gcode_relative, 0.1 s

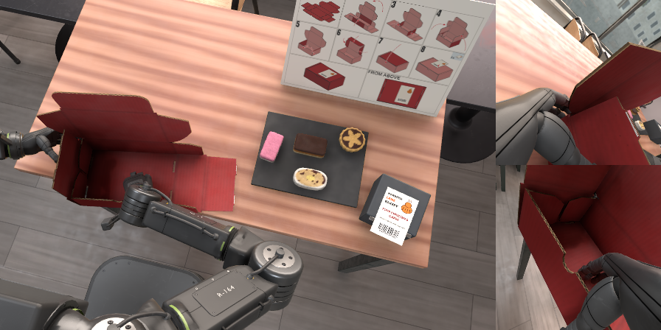R 345 -45 823, -18 -1 -98, 80 58 -15, 81, tips 13 -6 103, 18 88 105, 3 89 105, -10 90 103, -24 87 86. L 421 120 887, -19 -97 -14, -91 12 39, 81, tips 13 7 103, 18 -89 104, 4 -89 105, -11 -90 102, -24 -88 86. Base. Camera 194 -362 1812, 29 8 -95, 23 -97 -1

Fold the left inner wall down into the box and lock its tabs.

T1 G91 G1 X0.0 Y0.0 Z0.0 A0.0 B0.0 C0.0 S80.5
T1 M100 (middle) 0.7 1.0 0.9
T2 G91 G1 X-0.5 Y-3.8 Z0.3 A0.2 B-0.1 C4.0 S80.6
